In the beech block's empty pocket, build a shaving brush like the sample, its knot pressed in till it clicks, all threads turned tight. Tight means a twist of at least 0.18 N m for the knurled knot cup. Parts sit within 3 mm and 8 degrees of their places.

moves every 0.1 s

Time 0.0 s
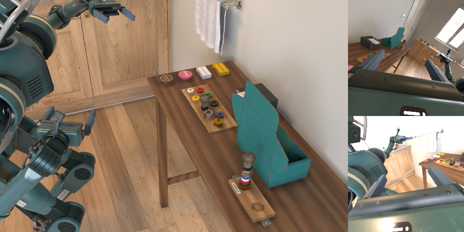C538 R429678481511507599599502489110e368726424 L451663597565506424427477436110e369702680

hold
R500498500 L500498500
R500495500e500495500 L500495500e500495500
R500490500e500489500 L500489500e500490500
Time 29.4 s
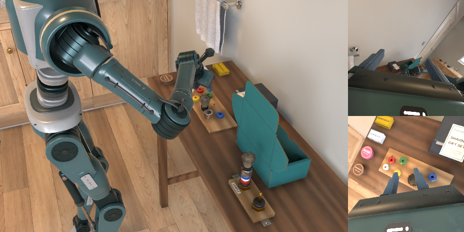C538 R529716566531582548585500447041e498673465 L476609619589506455457477413110e368648664

R492512552
R493522546
R495526534
R498524518
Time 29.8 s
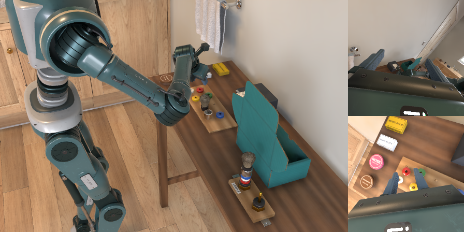C538 R526724586530582548585500447041e498679484 L476609619589506455457477413110e368648664

R500516506
R500508501
hold
hold
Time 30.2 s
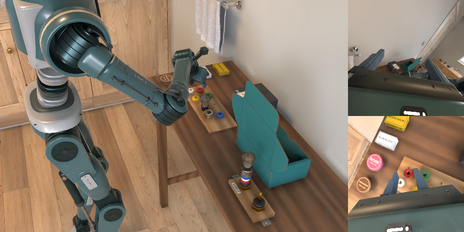C538 R526728587531582549585500447041e496680486 L476609619589506455457477413110e368648664

hold
R504507501
R506514502
R506518504
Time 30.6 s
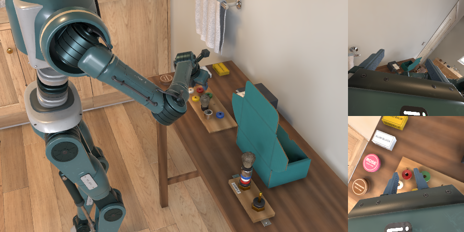C538 R528732588531582548585500447041e496681487 L476609619589506455457477413110e368648664

R504516504
R502510503
R500504501500501500500
hold
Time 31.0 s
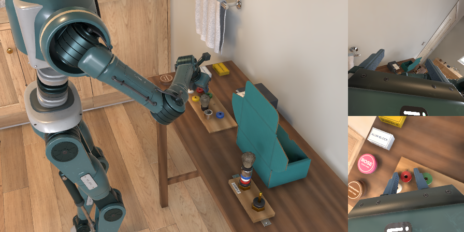C538 R528735589531582548585499447041e495682489 L476609619589506455457477413110e368648664

R500501500500500500460
hold
hold
hold
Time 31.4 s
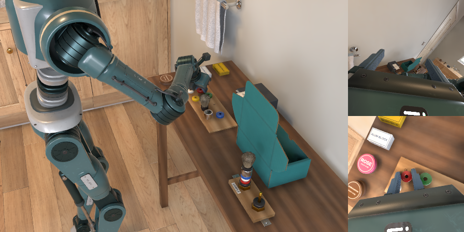C538 R529735589531582548585499447028e495682489 L476609619589506455457477413110e368648664

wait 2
R499499501
R499492500
R499483497
R493479482500502500500
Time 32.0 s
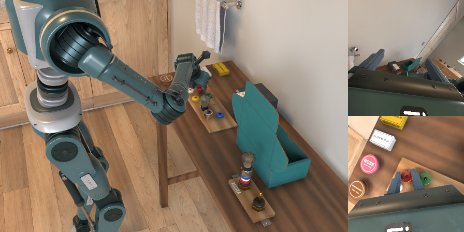C538 R528733589531582548585500447028e496681488 L476609619589506455457477413110e368648664

R484481465500503500500
R478487453500504500500
R477490448500505500500e493497449
R476493447500505500500e490494449
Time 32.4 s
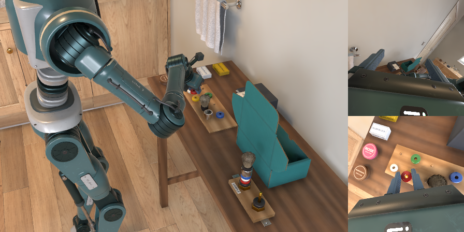C538 R520726571534582547582500442028e494681470 L476609619589506455457477413110e368648664

R476494445499506500500
R478494445499506500500
R481494443500506500500
R488494442500505500500
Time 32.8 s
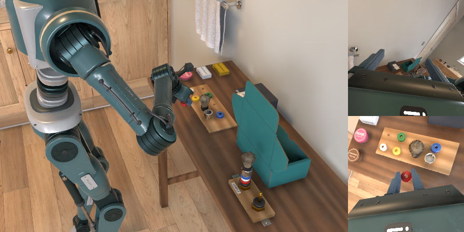C538 R512724551537582544577500436028e487676449 L476609619589506455457477413110e368648664

R495494442500505500500
R503495443499505500500
R510495443499505500500e484452457
R516496444500505500500e484448463
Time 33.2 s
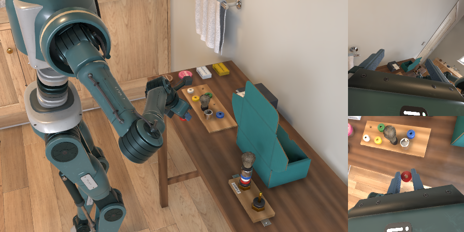C538 R511721527540582541572500431028e480660429 L476609619589506455457477413110e368648664

R521496445500505500500e483448469
R524496445500506500500
R525496446500506500500
R524497446500505500500
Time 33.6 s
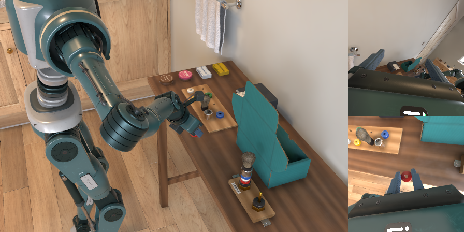C538 R521719501543582538566500425028e473639418 L476609619589506455457477413110e368648664

R524497445499505500500
R524496446499506500500
R525496446500506500500
R526497448500505500500
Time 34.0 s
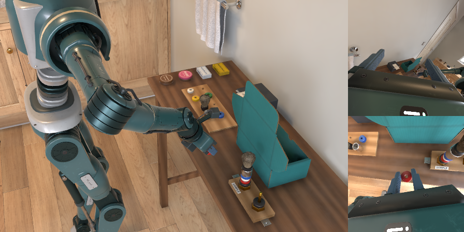C538 R530717479546582534560500420028e468625415 L476609619589506455457477413110e368648664

R528497449500505500500
R529497455500505500500
R529496461500505500500
R532496464500504500500
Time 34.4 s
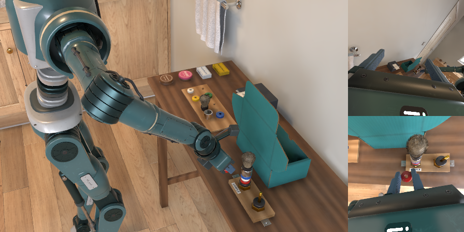C538 R542716459548582531554500416028e468620416 L476609619589506455457477413110e368648664

R538496463500504500500
R542496465500504499500
R540497468500505499500
R531501475500504500500
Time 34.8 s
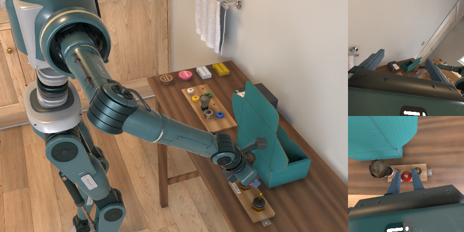C538 R559714445551582527548500412028e470628416 L476609619589506455457477413110e368648664

R518507484
R507511493
hold
R500502500
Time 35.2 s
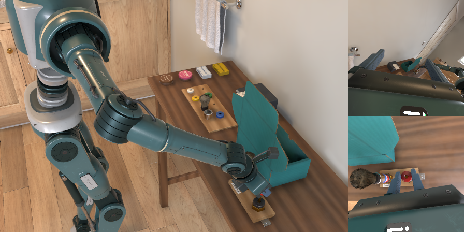C538 R563717441551582527547500412028e471634417 L476609619589506455457477413110e368648664

hold
hold
R500502500
R500504500
R500506501
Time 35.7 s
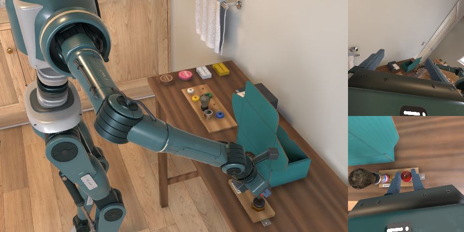C538 R563718440551582526547500412028e472635417 L476609619589506455457477413110e368648664

R500506500
R500505500
hold
hold
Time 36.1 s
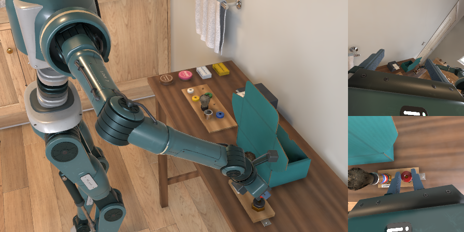C538 R564720441551582526547500412028e472636417 L476609619589506455457477413110e368648664

hold
R500508500
R500516500
R499522500
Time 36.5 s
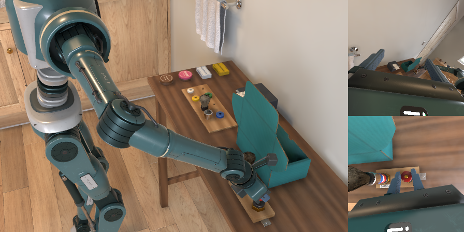C538 R564724441551582527547500412028e472638418 L476609619589506455457477413110e368648664

R500520499
R500512500
R500504500500500500511
hold
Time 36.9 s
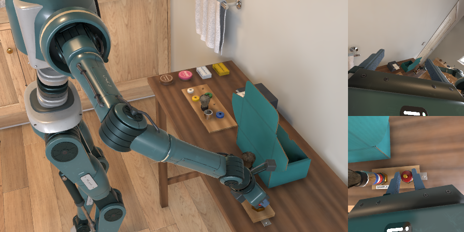C538 R564728441551582527547500412031e473642419 L476609619589506455457477413110e368648664

hold
hold
R499501499
R493498497
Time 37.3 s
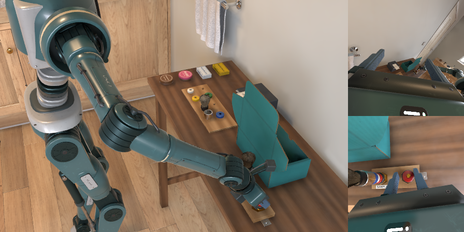C538 R563728440551582527547500412039e473642419 L476609619589506455457477413110e368648664

R485495495
R474491503
R466489515
R470491524
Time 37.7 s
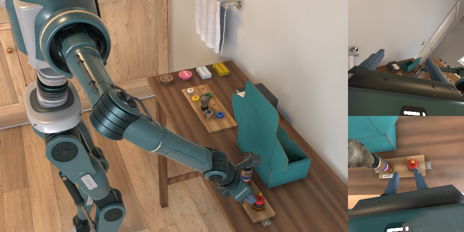C538 R552725443551582526547499412039e470631416 L476609619589506455457477413110e368648664

R479495528
R486497530
R487497531
R488497532500501500500
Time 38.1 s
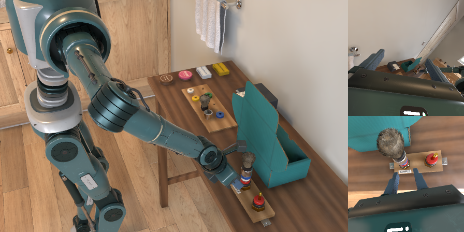C538 R546723454551582527547500412039e470626416 L476609619589506455457477413110e368648664

R488498533
R487498536
R485498544
R483497551
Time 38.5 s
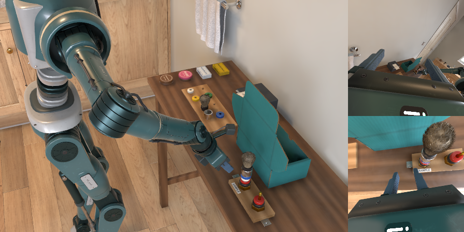C538 R541723470551582527547500412039e470629416 L476609619589506455457477413110e368648664

R482497555500498500500
R482497555500496500500
R482497556501492499500
R482497557501488499500
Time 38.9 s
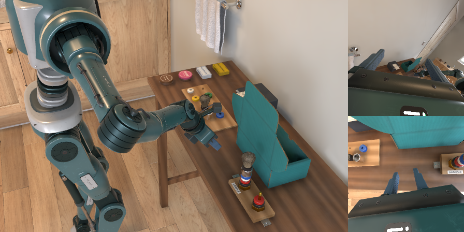C538 R532721496549581531554500416039e472642418 L476609619589506455457477413110e368648664

R481498557501486499500
R481498557502486499500
R481498556502486499500
R481497557502486500500
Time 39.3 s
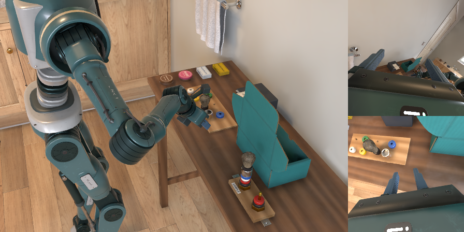C538 R524720520543580542570500428039e476658426 L476609619589506455457477413110e368648664

R482497557502486500500
R483498557501487499500e517532534
R485499557501487499500
R488500558502486499500
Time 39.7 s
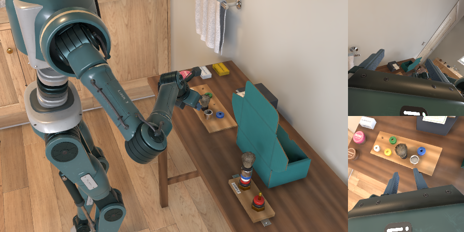C538 R518720544535579551582500443039e483672440 L476609619589506455457477413110e368648664

R491501559502486499500
R494502559502487499500
R497503559502487500500e520510548
R500506558502487500500e520504548
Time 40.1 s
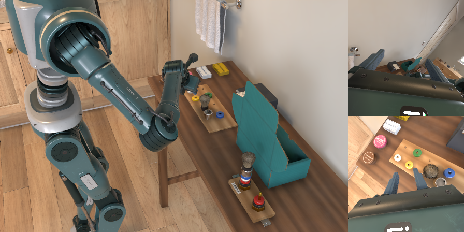C538 R515721565526578557591500458039e489681459 L476609619589506455457477413110e368648664

R503509556502488499500
R503513548501491499500
R502516530501495500500
R502516514
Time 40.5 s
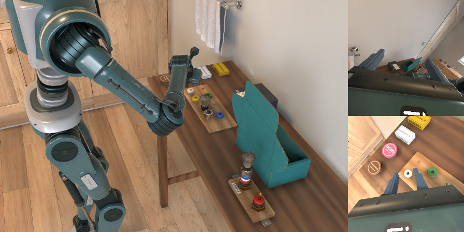C538 R517726585519577561596500471039e494683476 L476609619589506455457477413110e368648664

R501510503
hold
hold
hold
R502508502
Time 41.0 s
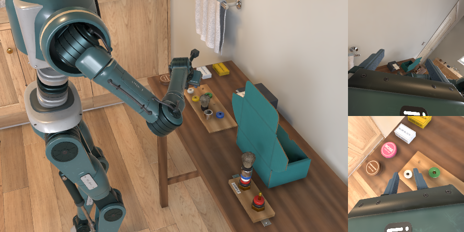C538 R517728586519576562596500471039e493683477 L476609619589506455457477413110e368648664

R503515504
R503518506
R502515506
R501510504
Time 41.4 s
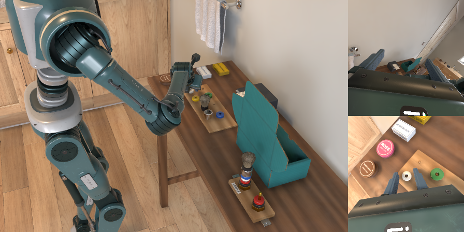C538 R518734588519576562596500471039e492685480 L476609619589506455457477413110e368648664

hold
hold
R500500499500500500461
hold
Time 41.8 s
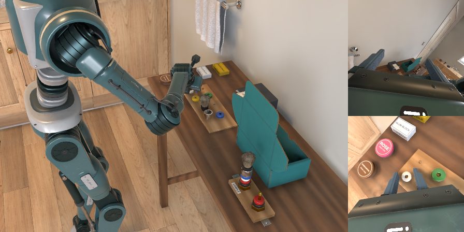C538 R518735588519576562596500471037e491685481 L476609619589506455457477413110e368648664

hold
hold
hold
hold
R500498500
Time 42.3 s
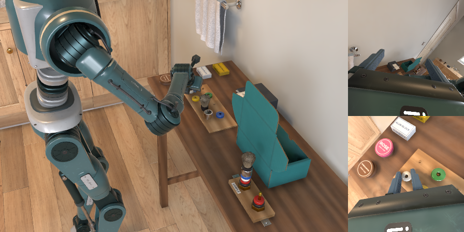C538 R518735588519576562596500471025e491685481 L476609619589506455457477413110e368648664

R500492500
R500485497
R499480483
R498481466
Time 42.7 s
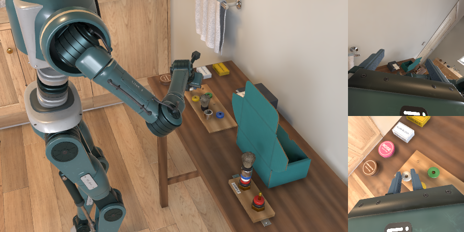C538 R518730585519576562596500470025e493684477 L476609619589506455457477413110e368648664

R497486452500500500500
R496491447
R495493445e493480447
R495493445
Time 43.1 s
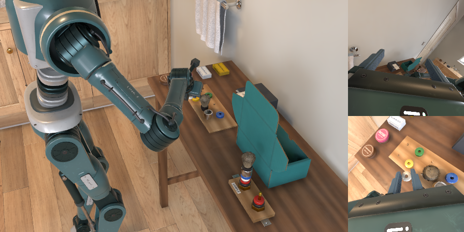C538 R516725561519576562595500470025e491678457 L476609619589506455457477413110e368648664

R496494444
R498493445
R501494446499499499500
R504494446499500499500
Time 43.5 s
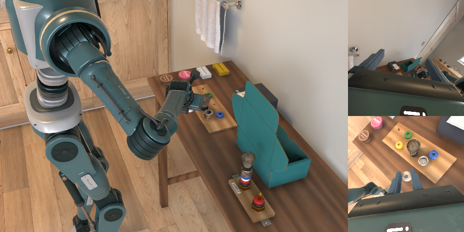C538 R515722541519576562596500470025e485665436 L476609619589506455457477413110e368648664

R508494446500504500500
R512494445500509500500
R515495446500512500500
R518495446500513500500
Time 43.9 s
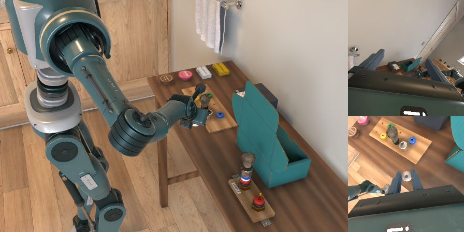C538 R521720516527576559591500458025e477649423 L476609619589506455457477413110e368648664

R521495447500513500500
R522495447499512500500
R522495448499512500500
R522496446500513500500
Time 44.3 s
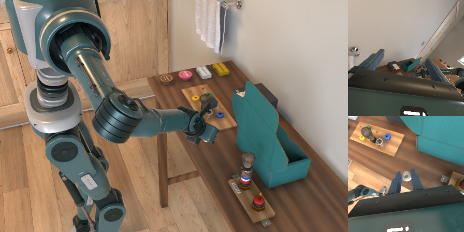C538 R530717493537577553582500442025e471634417 L476609619589506455457477413110e368648664

R522496447500512500500
R522495447500512500500
R523495447500513500500
R523495448500513500500
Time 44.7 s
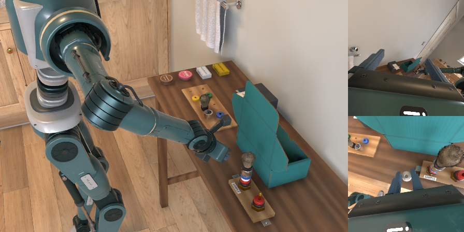C538 R539715471546576545570500428025e467624415 L476609619589506455457477413110e368648664

R526495448500512500500
R528496449500512500500
R533497453500513500500
R536499457500513500500
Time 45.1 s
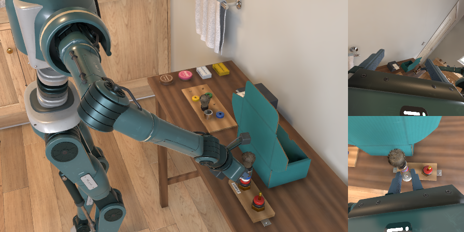C538 R549714453553576537558500419025e465624414 L476609619589506455457477413110e368648664

R537501464500511500500
R533504472500509500500
R522508483500506500500
R511511492
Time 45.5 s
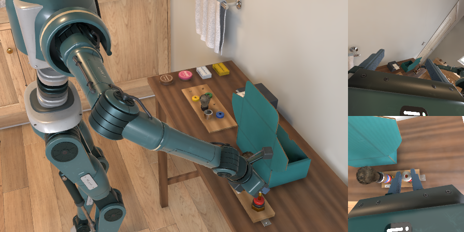C538 R563716440557576530547500412025e470631416 L476609619589506455457477413110e368648664

R503509497
hold
hold
hold
R499500502
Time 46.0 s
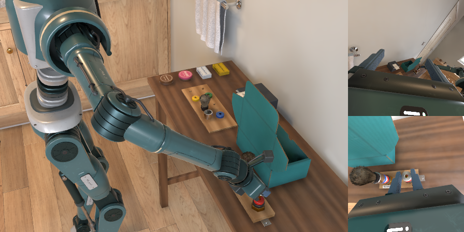C538 R563717440557576530547500412025e470632416 L476609619589506455457477413110e368648664

R499501503
R499502502
R500503501
R500505500
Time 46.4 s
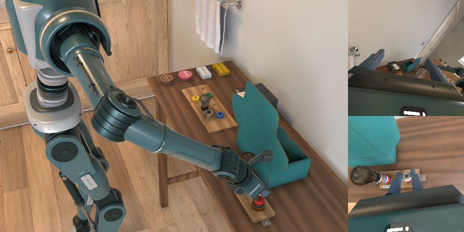C538 R563718441557576530547500412025e471633417 L476609619589506455457477413110e368648664

R500506500
R499505500
R500502500
hold
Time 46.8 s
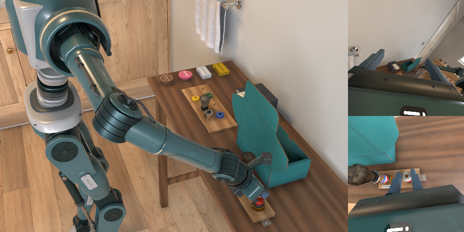C538 R563720441557576530547500412025e471634417 L476609619589506455457477413110e368648664

hold
R500506500
R500512500
R500515500
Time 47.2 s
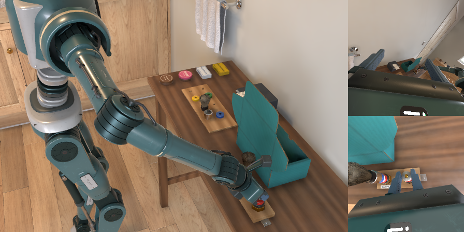C538 R563723441557576530547500412025e472635417 L476609619589506455457477413110e368648664

R500513500
R499509500
R500503500500500500511
hold
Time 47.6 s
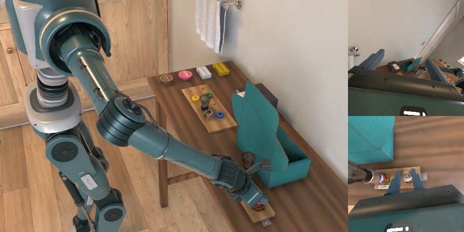C538 R563725441557576530547500412033e473637418 L476609619589506455457477413110e368648664

R500502500
hold
R499501499
R493498497
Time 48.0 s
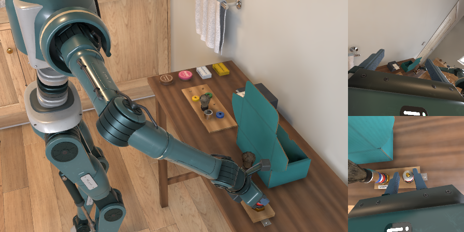C538 R563725441557576530547500412036e473637418 L476609619589506455457477413110e368648664

R485496495500500500507
R474493504
R467492515500499501500
R474495517
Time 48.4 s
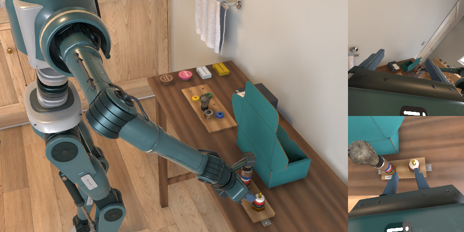C538 R553723442557576530547500412043e469629416 L476609619589506455457477413110e368648664

R486498513
R494500510499500501500
R495500509
R494501510
